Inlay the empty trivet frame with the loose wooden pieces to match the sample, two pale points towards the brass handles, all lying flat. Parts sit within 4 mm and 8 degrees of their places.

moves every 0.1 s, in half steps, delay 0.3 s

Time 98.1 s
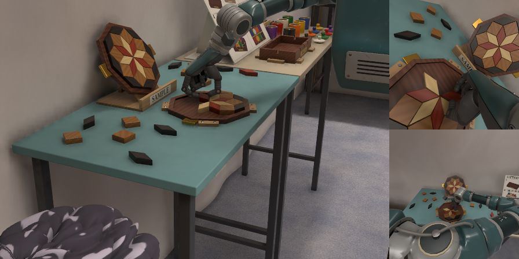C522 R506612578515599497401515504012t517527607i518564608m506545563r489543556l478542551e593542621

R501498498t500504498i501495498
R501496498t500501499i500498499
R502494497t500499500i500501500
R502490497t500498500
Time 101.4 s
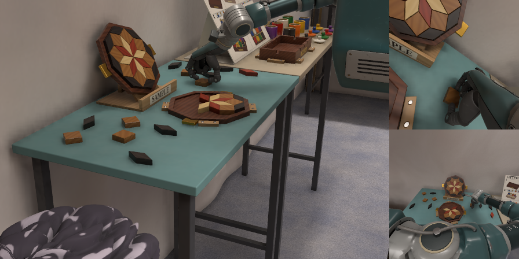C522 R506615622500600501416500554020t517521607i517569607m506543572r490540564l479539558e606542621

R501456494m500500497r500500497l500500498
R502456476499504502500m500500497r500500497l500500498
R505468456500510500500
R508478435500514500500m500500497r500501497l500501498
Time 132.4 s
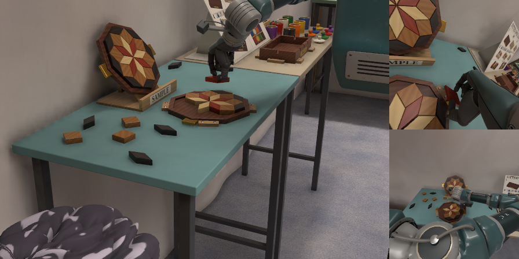C522 R512604590498600499454500589012t518527607i518564608m507545563r490542556l478542551e588537621

R455508414499472502500e428504476
R465508433499478502500e447506480
R475508451499484502500e464506486
R488504472499490502500
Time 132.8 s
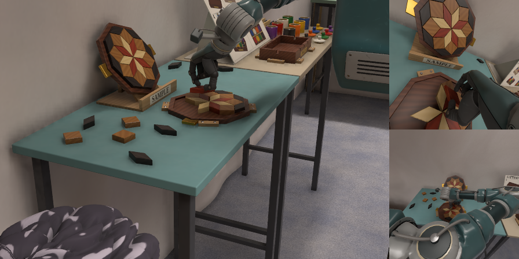C522 R503606573498600499437500578012t518527607i518564608m507545563r490542556l478542551e571538616

hold
R501498498
R501498498
R499500497
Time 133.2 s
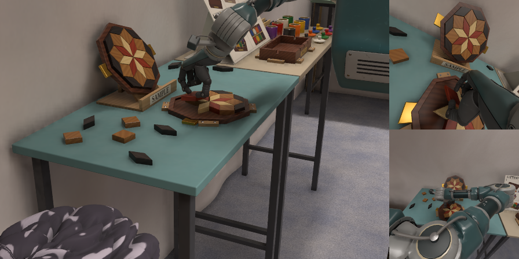C522 R499607566498600498431500573012t518527607i518564608m507545563r490542556l478542551e566539614

R501512498501500498500
R503522499
R509520501
R512510503498500499500
R510506503494500494500
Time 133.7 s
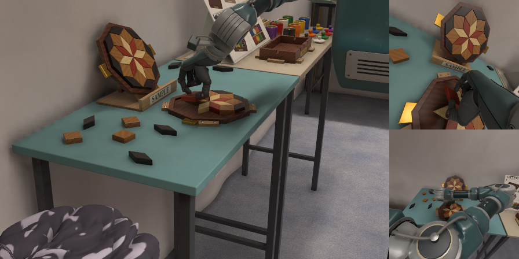C522 R500609566499600498431500573012t518527607i518564608m507545563r490542556l478542551e566540614

R503504502490500489500
R498506499485500486500
R498504499485500486500
R500502500491500492500
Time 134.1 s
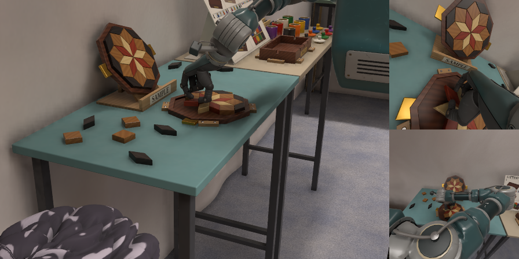C522 R501611567502600496431504573012t518527607i518564608m507545563r490542556l478542551e568541615

hold
hold
hold
Rt500503498i501496498
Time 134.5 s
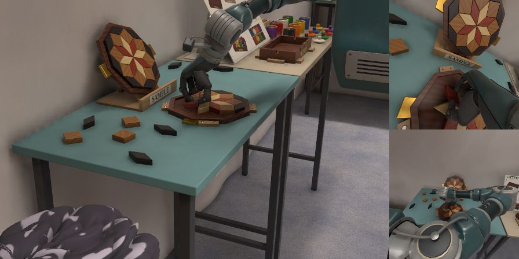C522 R501612567509599487432515572012t518527607i518564608m507545563r490542556l478542551e569540615

R501498498t500499500i500499500
R501494498i500501500
R499490497t500498500i500502500
R500482496t500497500i500504500m500500501
R499474495t499493500i499509499m500499505r500498503l500499501
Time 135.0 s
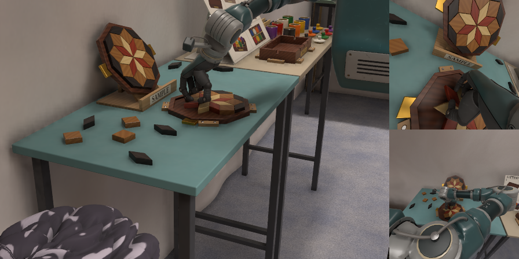C522 R501612567509599487432515572012t518527607i518564608m507545563r490542556l478542551e569540615

R483474485502504501500t498491501i498513499m500500506r500498506l501498505e477482491
R462482471503510502500t498491501i498511501m500500506l501497505
R439490457507516504500m500500506l501499506
R428494449509520505500m500499505r500500502
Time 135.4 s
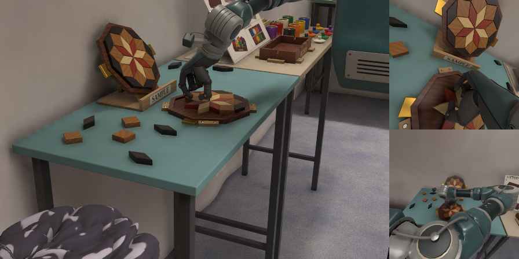C522 R501608567509599487432515572021t517522607i517571608m507544566r490541557l478541551e568538615

R423500446509520505500r500500502l500500503
R423504446507520504500r500500502
R425508447509520505500r500500502e418512427
R425510447509520505500r500500502l500500501e420506419
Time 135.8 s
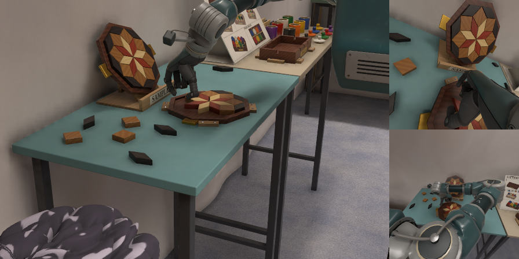C522 R487606558505599491441510580032t516514608i515579609m507543573r490540563l479539558e549539604

R430514450510520503500r500500502
R437514454508518502500
R449514464505514503500
R465514473505510503500
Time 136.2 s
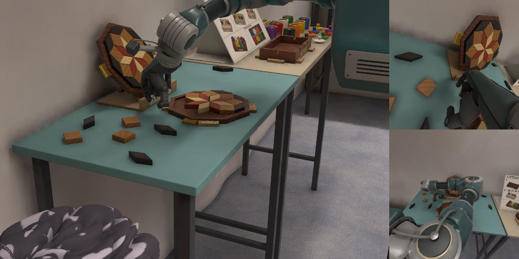C522 R471608547501600496453504588032t516514608i515579609m507543574r490540565l478539559e533541588

R483508485
R494504494
R500500500499500502500
hold
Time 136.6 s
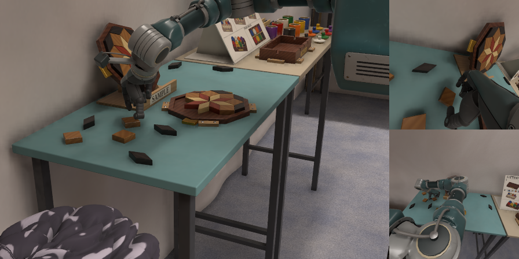C522 R461611541500600500462500592032t516514608i515579609m507543574r490540566l478539560e526544577

R501500498t500503498i500497498
R502508497t501505498i501495498
R502516497
R501516498t501505500i501495500
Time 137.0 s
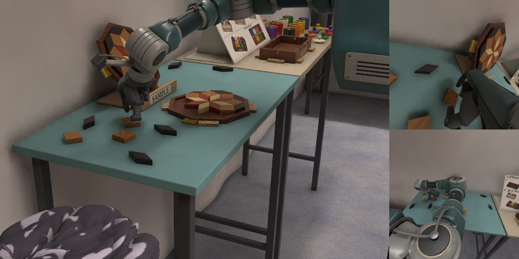C522 R461612541500600500462500592032t516514608i515579609m507543574r490540566l478539560e526545577

R501510498t500504500i500495500
Ri500495500
Rt500502500i500495500
R501500498i500495500
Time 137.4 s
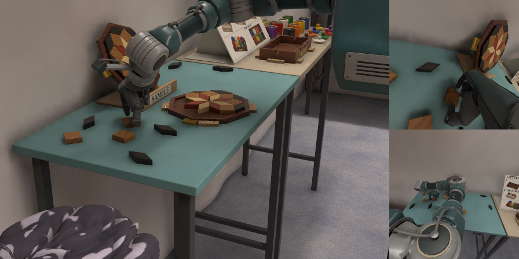C522 R461615541500600500462500592022t517521607i517572607m507543574r490540566l478539560e526546577

Rt500499499i500499499
Rt500502499i501497499m500500498r500500498l501500498
Rt500505498i501495497m500500497r500500497
Ri501495498m500500497l501501497
R501496498t500506498i501493498m500500497r500500497
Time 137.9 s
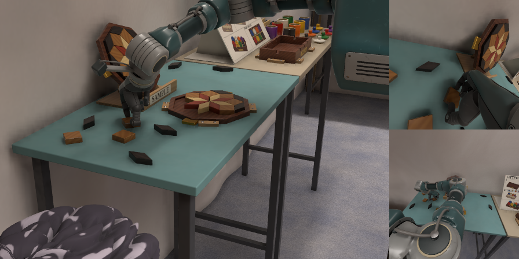C522 R461615541500600500462500592020t517521606i517569608m507543573r490540566l478539559e526547577

R501476498i501492498m500500497r500500497l501500498
R504456500m500500497r500500497l500500498
R520456514500494500500i501492497m500500497r500500497l500500498e513468529
R537468531500488500500
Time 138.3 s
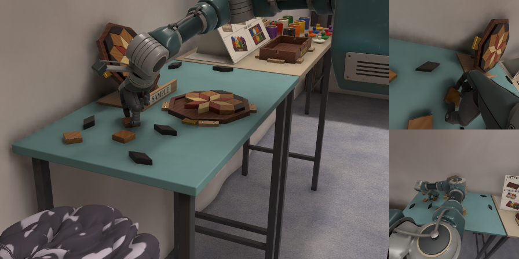C522 R461612541499600500462500592019t517522607i517570608m507543569r490540561l479540556e526546577

R559478553499482502500m500500497r500501497l500501498
R573484566499476502500
R579488571500474500500e584478593
R578492569498474499500m500501498r500501498l500501498e593480587
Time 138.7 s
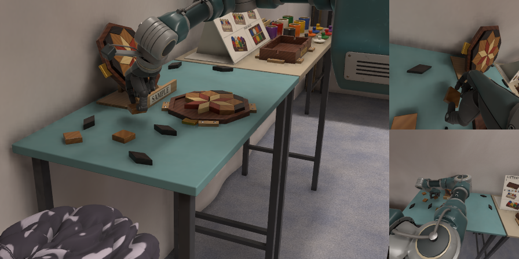C522 R470606549499600499453500588019t517522607i517570608m507543565r490541558l479540553e533540588

R576500565498476499500e598488578
R567506560500478500500e593492563
R553512547500482500500m500501499r499502499
R539512532498488499500
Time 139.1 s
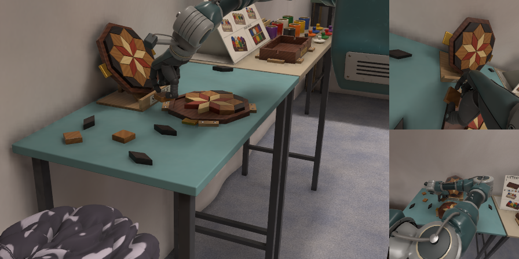C522 R484604563498600498439500579020t517522607i517570608m507544563r490541556l478542551e552537606

R521510515498494499500
R507502504500498500500
hold
hold
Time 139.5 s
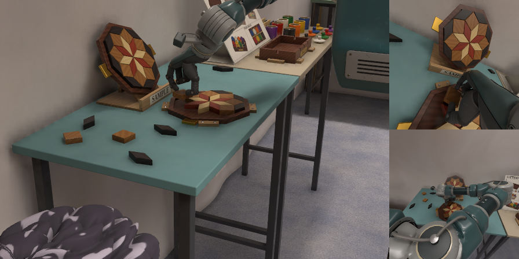C522 R493607571499600497431501573020t517522607i517570608m507545562r490543556l478542551e564537614

hold
hold
R499506497506500497500
R498514496513500494500
R498518496
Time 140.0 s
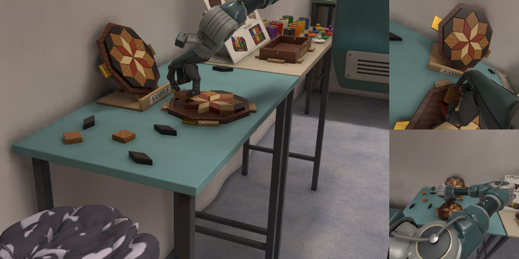C522 R493607571499600498431501573020t517522607i517570608m507545562r490543556l478542551e565537614

R501514498
R505510499
R508506498
R504504498494500494500
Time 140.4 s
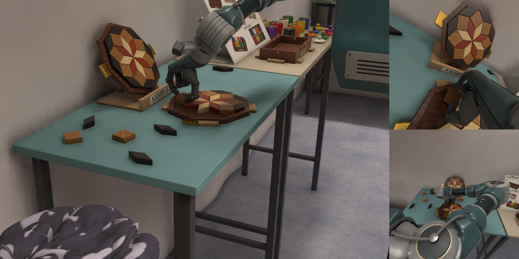C522 R492610571502600503431499573020t517522607i517570608m507545562r490543556l478542551e561538612

R500504500490502489500
R497504501486502487500
R500504500486500487500
hold
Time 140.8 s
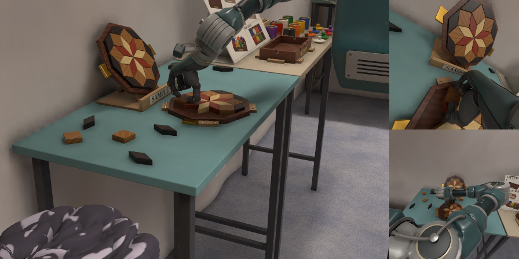C522 R493611571505600500432504573020t517522607i517570608m507545562r490543556l478542551e562538612

R501500498497500498500
hold
hold
Rt500504499i501494498
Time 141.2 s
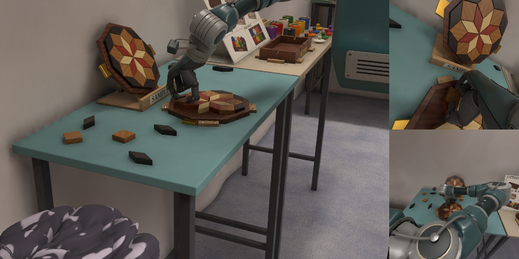C522 R493612571511599493432512573020t517522607i517570608m507545562r490543556l478542551e563538613

R500498496t500501499i500498499
R500494496t500499500i500501500
R502490497t500498500i500502500
R501482498t500497500i500502500
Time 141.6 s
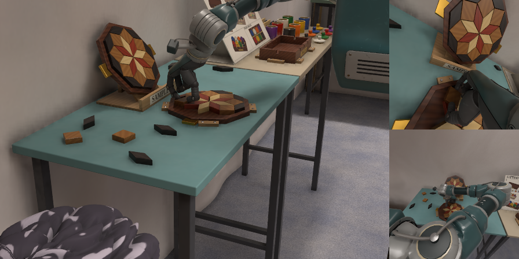C522 R493612571511599493432513573020t517522607i517570608m507545562r490543556l478542551e563538613

R499474495t499495500i499507499m500499504r500499502l500499501e497480501
R488474477502498501500t499493502i499508501m500499506r500498506l500499503
R475482455503494502500t499495501r500499504l500499503
R459490435502492504500m500500506r501497504l501498506
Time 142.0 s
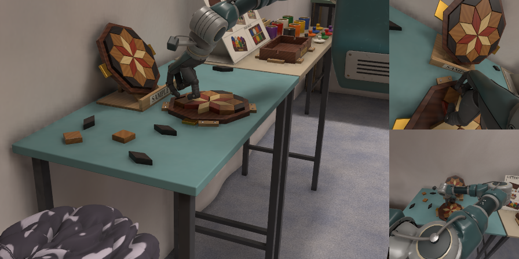C522 R493609571511599493432513573025t517519607i517573608m507545563r490543556l478542551e563536613

R449494421501490505500m500500506r501498504l501499503
R447498413503490506500l500500503e426502448
R448502414503490506500r500500502l500500502
R448502414503490506500m499500501r499500502
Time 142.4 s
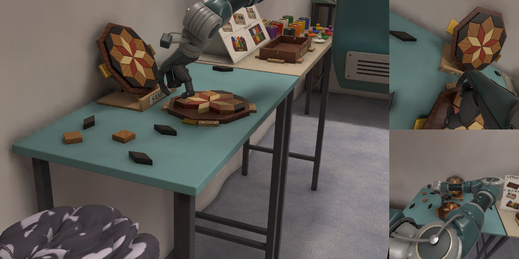C522 R485606559509599495428510569033t516514608i516579609m507544571r491539562l478539557e551536606

R448504414503490506500r499501502l501499502
R448508414503490506500e442514433
R447510416503490506500r500501501e447512432
R451514421503492506500e453512433
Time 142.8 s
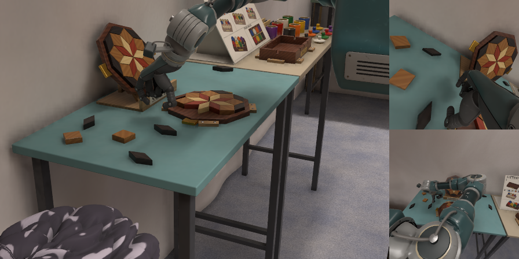C522 R474607541505600498423505564033t516514608i516579609m506544574r490539565l478539559e537538593

R456516428501492505500e462518438
R464514442501494505500e473514452
R476510458500496504500e479512460
R488508477501498503500e491506481
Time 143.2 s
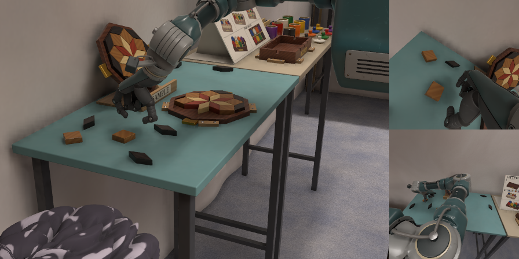C522 R462610523501600500419501558033t516514608i516579609m506544574r490540566l479539560e527541579

hold
hold
hold
R501508498t500504498i500498498
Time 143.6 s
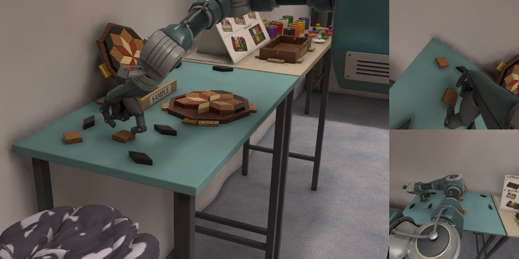C522 R460612519500600500418500557033t516514608i516579609m506544574r490540566l479539560e524542573

R501516498t501506498i501495498
R503518499
R503510499t501505500i501495500
R501504498i500495500
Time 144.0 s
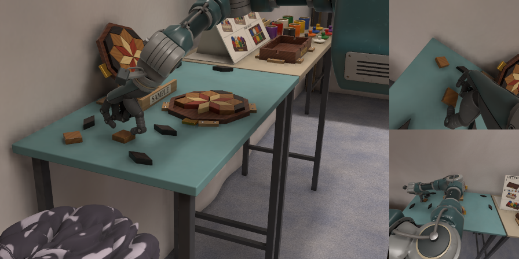C522 R460613519500600500418500557028t516517606i516577608m506544574r490540566l479539560e524543573

Ri500495500
Rt500502500i500495500
Ri501495500
Rt499499500i500499500
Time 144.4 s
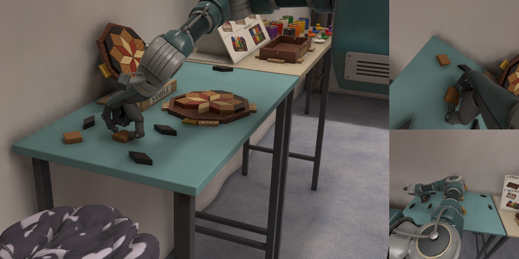C522 R460615519499600500418500557020t517522607i517570607m506544574r490540566l479539560e524544573

Rt500502499i501497498m501500499r500500498l500501498
Rt500505498i501495497m501500497r500500497l501500497
R501496498r500500497l501500497
R501476498t500506498i501492498m500500497r500500497l501500497
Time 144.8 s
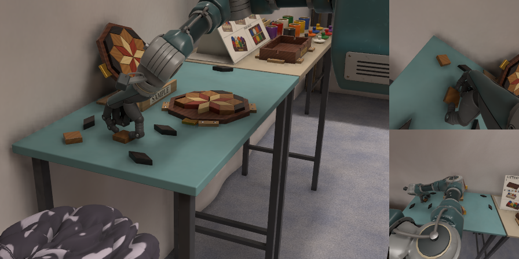C522 R460615519499600500418500557020t517521607i517569608m506544574r490540566l479539559e524544573

R503456502m500500497r500500497
R519458516500494500500m500500497r500500497l500500498
R538472534500484500500m500500497r500500497l500500498e529476554
R556480556498476499500e551474583
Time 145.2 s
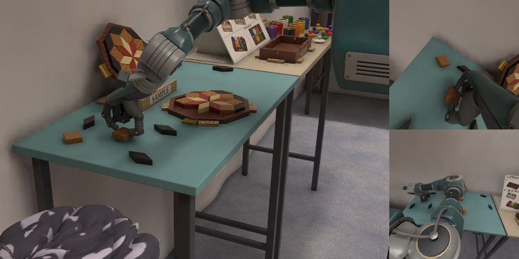C522 R460610519499600500418499557020t517522607i517570608m507544570r490540562l479539555e524542574

R568484570498470499500m500500497r500501497l500501498e570474599
R574490576498468499500e584482602
R575492574498466499500m500500497l500501498e595484595
R573494573498466499500e604484588
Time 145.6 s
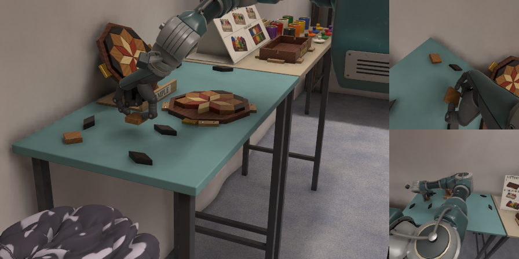C522 R472605532500600500409500541020t517522607i517570608m507544566r490540558l479540553e534536590

R573498573500468500500m500501498r500501499l500501499e610488578
R569504568500470500500e611492567
R563510562498472499500
R550510550498478499500r499502499l500501500
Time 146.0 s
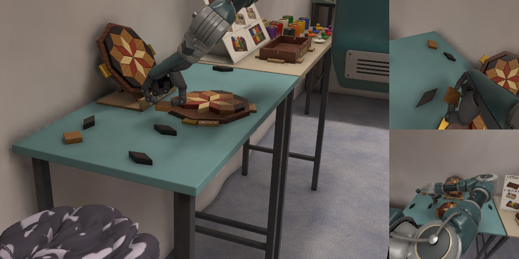C522 R485604546499600499402500521020t517522607i517570608m507544563r490541557l478541551e555533609

R537510536500484500500
R520506517500490500500
hold
hold
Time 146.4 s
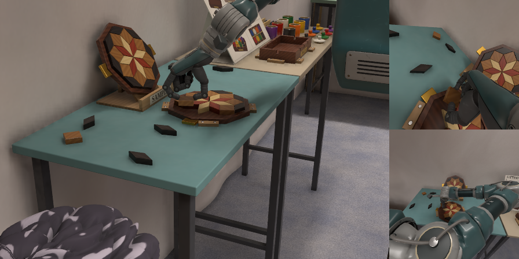C522 R496606558500600498400500504020t517522607i517570608m507545563r490543556l478542551e574533617

hold
R499514497501502498500
R499524497
R503522499502502501500
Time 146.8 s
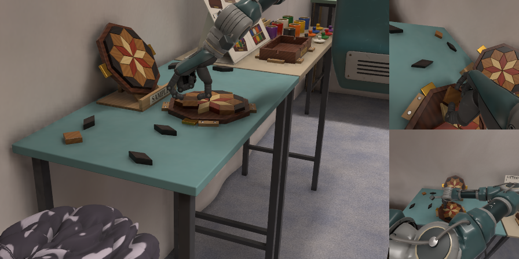C522 R497607558500600498400500502020t517522607i517570608m507545563r490543556l478542551e576533618

R506510501500502500500
R506506501500502496500
R500506500500500488500
R497506498499500486500
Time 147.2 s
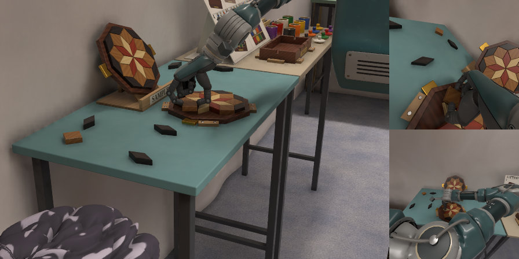C522 R497611559500600498400500504020t517522607i517570608m507545563r490543556l478542551e575536618

R497504498499500486500e481482493
R501502498501500491500
hold
R502500497
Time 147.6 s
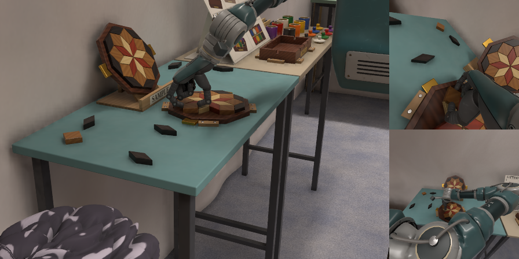C522 R497612559510600498401510504020t517522607i517570608m507545563r490543556l478542551e572534617

hold
Rt501504499i501494498
R501498498t500502499i500498499
R501496498t500499500i500501500
R501494498t499498500i500502500
